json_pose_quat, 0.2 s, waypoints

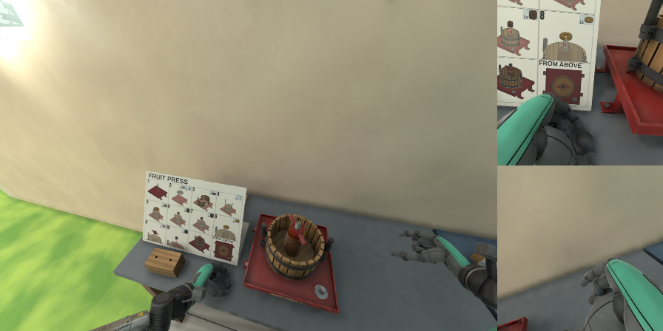R 331 -477 196, 59 48 -65, 64 -77 1, 47, tips 15 4 124, 15 89 125, 6 43 74, -10 40 66, -21 39 60. L 326 58 19, 0 -65 -76, -100 0 0, 24, tips 15 -19 124, 15 -73 125, 6 -43 75, -10 -40 66, -22 -39 59. Base. Camera 93 -6 674, 81 -5 -58, -6 -100 0
{"right": {"position": [0.331, -0.477, 0.196], "rotation": [0.140, -0.852, -0.310, -0.397], "gripper": 0.047, "thumb": [0.015, 0.004, 0.124], "index": [0.015, 0.089, 0.125], "middle": [0.006, 0.043, 0.074], "ring": [-0.010, 0.040, 0.066], "little": [-0.021, 0.039, 0.060]}, "left": {"position": [0.326, 0.058, 0.019], "rotation": [0.244, 0.666, -0.662, 0.243], "gripper": 0.024, "thumb": [0.015, -0.019, 0.124], "index": [0.015, -0.073, 0.125], "middle": [0.006, -0.043, 0.075], "ring": [-0.010, -0.040, 0.066], "little": [-0.022, -0.039, 0.059]}, "base": [0.000, 0.000, 0.000]}

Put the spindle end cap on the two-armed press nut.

{"right": {"gripper": 0.048}, "left": {"position": [0.326, 0.058, 0.018], "rotation": [0.243, 0.666, -0.662, 0.243], "gripper": 0.018, "thumb": [0.015, -0.023, 0.124], "index": [0.015, -0.068, 0.125], "middle": [0.006, -0.044, 0.074], "ring": [-0.011, -0.040, 0.066], "little": [-0.021, -0.039, 0.059]}}
